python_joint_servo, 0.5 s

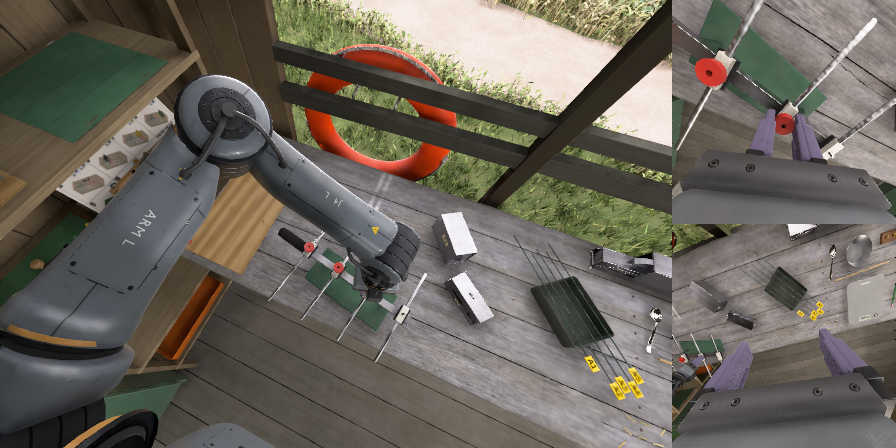R joints 137 12 130 62 69 62 26, 539 -525 488, 2 1 -100, -10 -100 -1, 94. L joints 100 4 -123 104 -56 2 25, 384 3 124, 0 0 -100, 29 -96 0, 26. Torso joints 585. Base. Camera 217 25 798, 40 18 -90, 40 -91 0
right.servo_j([2.387, 0.213, 2.274, 1.089, 1.199, 1.082, 0.459])
right.gripper.move(0.094)
left.servo_j([1.739, 0.061, -2.154, 1.815, -0.976, 0.030, 0.435])
left.gripper.move(0.026)
torso.move(0.585)
base.move(0.000, 0.000, 0.000)

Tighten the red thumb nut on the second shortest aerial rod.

right.servo_j([2.383, 0.209, 2.270, 1.094, 1.199, 1.075, 0.456])
left.servo_j([1.857, -0.032, -2.304, 1.836, -0.795, 0.102, -0.585])
left.gripper.move(0.016)
torso.move(0.587)
